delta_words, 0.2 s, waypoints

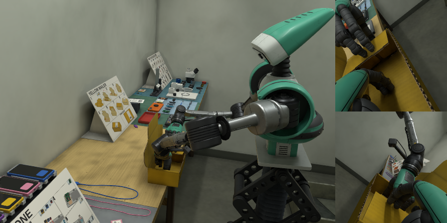R 72 662 1335, -9 88 -47, -17 -48 -86, 63, tips 15 6 124, 24 84 125, 6 85 125, -10 40 65, -21 39 59. L 33 723 1221, 0 100 1, -12 1 -99, 72, tips 15 -3 124, 24 -90 125, 6 -90 125, -10 -40 66, -21 -39 60. Base. Camera 1540, 2 33 94, 100 -6 0

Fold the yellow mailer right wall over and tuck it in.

R left 2 down 3 away 1 tipaway 2 close 17t501508500i500498500m500497499r500500497l500500498 L right 1 down 13 near 1 tipright 1 close 3t499492500i500500500m500490502r500499499l500500500
